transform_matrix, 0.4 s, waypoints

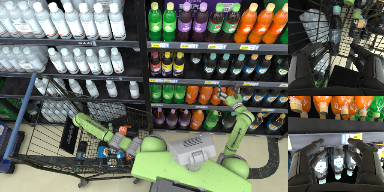R 605 -121 1069, 85 47 -25, -48 88 0, 60, tips 18 -38 147, 18 38 147, -18 37 147, -18 -37 147. L 286 756 673, 26 4 -96, -92 -29 -26, 72, tips 18 44 147, 18 -44 147, -18 -44 147, -18 44 147. Base. Camera -250 86 2432, 43 17 -88, 27 -96 -5
right matrix: -0.221 -0.482 0.848 0.605 -0.118 0.876 0.467 -0.121 -0.968 0.003 -0.250 1.069; gripper: 0.060; thumb: 0.018 -0.038 0.147; index: 0.018 0.038 0.147; middle: -0.018 0.037 0.147; ring: -0.018 -0.037 0.147
left matrix: 0.294 -0.919 0.263 0.286 -0.955 -0.295 0.036 0.756 0.044 -0.262 -0.964 0.673; gripper: 0.072; thumb: 0.018 0.044 0.147; index: 0.018 -0.044 0.147; middle: -0.018 -0.044 0.147; ring: -0.018 0.044 0.147
base: 0.000 0.000 0.000

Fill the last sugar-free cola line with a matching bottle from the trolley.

right matrix: -0.221 -0.482 0.848 0.605 -0.118 0.876 0.467 -0.122 -0.968 0.003 -0.250 1.041; middle: -0.018 0.038 0.147
left matrix: 0.294 -0.919 0.263 0.286 -0.955 -0.295 0.036 0.756 0.044 -0.261 -0.964 0.646; gripper: 0.071
